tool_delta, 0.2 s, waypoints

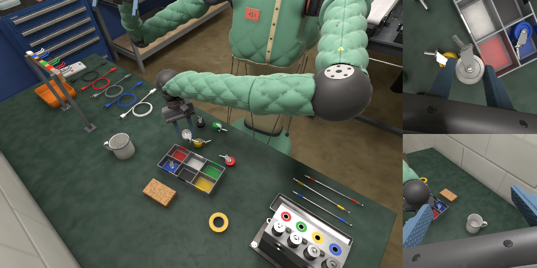R -313 278 789, -1 35 -94, -92 -37 -13, 110. L -120 655 563, 16 94 -30, -95 7 -31, 39. Camera 760, -7 76 64, 100 9 0

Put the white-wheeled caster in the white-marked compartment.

R500500500500500500500 L542504520499487491491
